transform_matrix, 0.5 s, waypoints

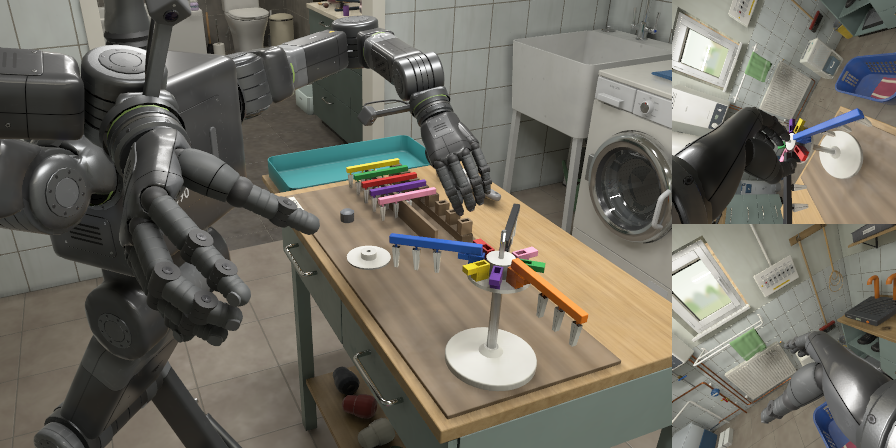R 421 -378 506, 91 4 -42, 8 -99 8, 96, tips 15 -12 123, 21 106 124, 4 106 125, -13 107 122, -28 104 102. L 408 215 273, 40 0 -92, -40 90 -18, 28, tips 15 -25 124, 21 -69 125, 4 -69 126, -13 -69 121, -28 -71 109. Base. Camera 617 -690 724, -38 80 -47, 91 41 -3
right matrix: 0.412 0.081 0.907 0.421 0.104 -0.994 0.042 -0.378 0.905 0.077 -0.418 0.506; gripper: 0.096; thumb: 0.015 -0.012 0.123; index: 0.021 0.106 0.124; middle: 0.004 0.106 0.125; ring: -0.013 0.107 0.122; little: -0.028 0.104 0.102
left matrix: -0.824 -0.400 0.401 0.408 -0.438 0.899 -0.002 0.215 -0.359 -0.177 -0.916 0.273; gripper: 0.028; thumb: 0.015 -0.025 0.124; index: 0.021 -0.069 0.125; middle: 0.004 -0.069 0.126; ring: -0.013 -0.069 0.121; little: -0.028 -0.071 0.109
base: 0.000 0.000 0.000

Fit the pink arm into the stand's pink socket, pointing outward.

right matrix: 0.411 0.080 0.908 0.420 0.105 -0.994 0.041 -0.376 0.905 0.078 -0.417 0.507
left matrix: -0.362 -0.857 0.367 0.385 -0.905 0.417 0.082 0.312 -0.223 -0.302 -0.927 0.262; thumb: 0.015 -0.025 0.125; index: 0.021 -0.070 0.126; middle: 0.004 -0.068 0.126
